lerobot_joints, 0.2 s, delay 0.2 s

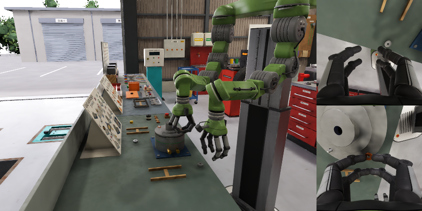R joints -26 19 27 58 133 130 -8, 538 25 111, 0 0 -100, -97 23 0, 10, tips 18 -13 130, 18 13 130, -18 7 130, -18 -5 130. L joints 5 -4 63 37 140 119 -140, 539 238 99, 0 -1 -100, -8 -100 1, 37, tips 19 27 146, 18 -26 147, -18 -26 147, -18 27 146. Torso joints 841. Base. Camera 1107 794 519, -48 -84 -28, -87 50 -1
{"right_j1.pos": -25.9, "right_j2.pos": 19.1, "right_j3.pos": 26.9, "right_j4.pos": 57.6, "right_j5.pos": 133.1, "right_j6.pos": 130.0, "right_j7.pos": -7.6, "right_grip.pos": 8, "right_thumb_x.pos": 18.0, "right_thumb_y.pos": -13.2, "right_thumb_z.pos": 130.3, "right_index_x.pos": 18.4, "right_index_y.pos": 12.5, "right_index_z.pos": 129.9, "right_middle_x.pos": -18.4, "right_middle_y.pos": 7.0, "right_middle_z.pos": 129.6, "right_ring_x.pos": -18.4, "right_ring_y.pos": -5.1, "right_ring_z.pos": 129.5, "left_j1.pos": 5.2, "left_j2.pos": -3.9, "left_j3.pos": 63.2, "left_j4.pos": 37.1, "left_j5.pos": 140.1, "left_j6.pos": 118.7, "left_j7.pos": -140.2, "left_grip.pos": 30, "left_thumb_x.pos": 18.6, "left_thumb_y.pos": 27.0, "left_thumb_z.pos": 146.4, "left_index_x.pos": 18.4, "left_index_y.pos": -26.3, "left_index_z.pos": 146.7, "left_middle_x.pos": -18.4, "left_middle_y.pos": -26.5, "left_middle_z.pos": 146.5, "left_ring_x.pos": -18.4, "left_ring_y.pos": 26.7, "left_ring_z.pos": 146.3, "t1.pos": 840.8, "forward.pos": 0.0, "left.pos": 0.0, "turn_left.pos": 0.0}

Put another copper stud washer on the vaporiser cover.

{"right_j1.pos": -25.8, "right_j2.pos": 18.6, "right_j3.pos": 27.3, "right_j4.pos": 58.0, "right_j5.pos": 132.9, "right_j6.pos": 130.2, "right_j7.pos": -7.8, "right_grip.pos": 0, "right_thumb_x.pos": 18.0, "right_thumb_y.pos": -10.6, "right_thumb_z.pos": 128.6, "right_index_x.pos": 18.4, "right_index_y.pos": 8.2, "right_index_z.pos": 127.9, "right_middle_x.pos": -18.4, "right_middle_y.pos": 3.2, "right_middle_z.pos": 127.6, "right_ring_x.pos": -18.4, "right_ring_y.pos": -1.5, "right_ring_z.pos": 127.4, "left_j1.pos": 5.2, "left_j2.pos": -3.9, "left_j3.pos": 63.2, "left_j4.pos": 37.1, "left_j5.pos": 140.1, "left_j6.pos": 118.8, "left_j7.pos": -140.2, "left_grip.pos": 30, "left_thumb_x.pos": 18.7, "left_thumb_y.pos": 26.8, "left_thumb_z.pos": 146.4, "left_index_x.pos": 18.4, "left_index_y.pos": -26.9, "left_index_z.pos": 146.5, "left_middle_x.pos": -18.4, "left_middle_y.pos": -26.6, "left_middle_z.pos": 146.5, "left_ring_x.pos": -18.4, "left_ring_y.pos": 26.8, "left_ring_z.pos": 146.2, "t1.pos": 840.8, "forward.pos": 0.2, "left.pos": 0.0, "turn_left.pos": 0.0}
